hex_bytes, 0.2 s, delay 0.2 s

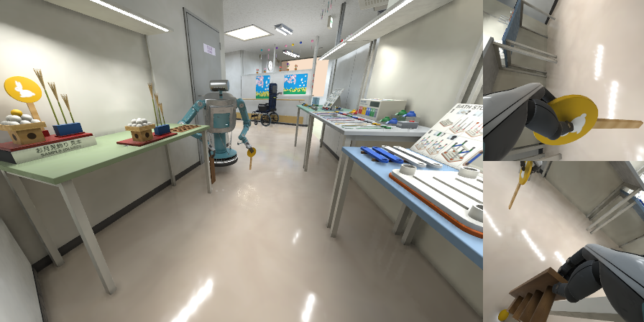R -337 659 1826, -9 100 2, 91 9 -40, 6, tips 15 33 124, 22 53 125, 5 55 125. L 113 689 2056, 41 88 24, -46 -2 89, 3, tips 13 -35 124, 19 -53 126, 3 -54 125. Base. Camera 1036, -1 37 93, 100 1 0

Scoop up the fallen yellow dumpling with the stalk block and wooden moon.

7C480C7EA8078359DAFFF800800800800800800800800800800800800800800800FFF800800800800800800800800800800800800
